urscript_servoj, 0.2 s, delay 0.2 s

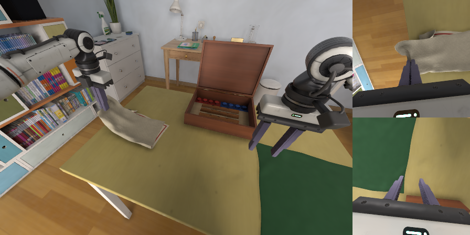R joints 105 62 -93 119 -79 95 -103, 390 -263 97, 1 1 -100, 34 94 1, 52. L joints 94 30 -86 51 84 -97 0, 620 315 78, 3 7 -100, -34 -94 -8, 2. Torso joints 217. Base. Head 0 42. Camera 154 0 433, 74 0 -67, 0 -100 0
servoj([1.8360, 1.0787, -1.6290, 2.0704, -1.3800, 1.6521, -1.7928]) # right
rq_move(152) # right
servoj([1.6369, 0.5304, -1.5017, 0.8829, 1.4743, -1.6865, -0.0037]) # left
rq_move(250) # left
set_torso([0.217])
set_base([0.000, 0.000, 0.0000])
set_head([-0.0008, 0.7313])

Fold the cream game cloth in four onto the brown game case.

servoj([1.6151, 0.5410, -1.5369, 0.8715, 1.3925, -1.6377, -0.0285]) # left
rq_move(255) # left
set_base([0.000, 0.000, 0.0003])
